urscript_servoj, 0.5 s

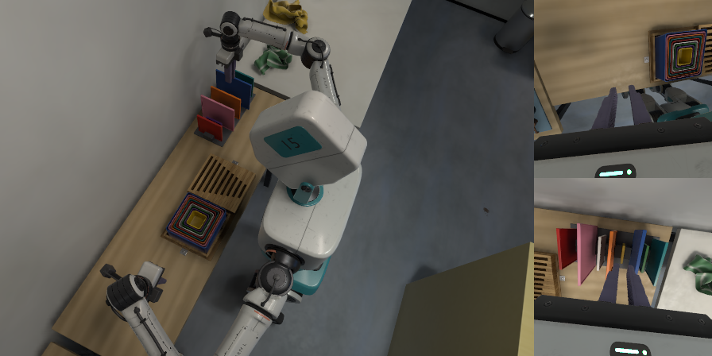R joints 113 59 -107 74 101 -96 16, 507 -445 1062, 0 1 -100, -5 -100 0, 16. L joints 90 85 -67 115 111 -104 35, 344 366 1088, 0 -21 -98, 0 -98 21, 24. Torso joints 399. Base. Camera 94 427 2172, 9 -43 -90, -91 -39 10
servoj([1.9731, 1.0322, -1.8720, 1.2904, 1.7585, -1.6757, 0.2828]) # right
rq_move(223) # right
servoj([1.5746, 1.4827, -1.1740, 1.9990, 1.9299, -1.8170, 0.6051]) # left
rq_move(206) # left
set_torso([0.399])
set_base([0.000, 0.000, 0.0000])

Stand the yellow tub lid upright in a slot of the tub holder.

servoj([1.8989, 1.0528, -1.8749, 1.3304, 1.7351, -1.5953, 0.3010]) # right
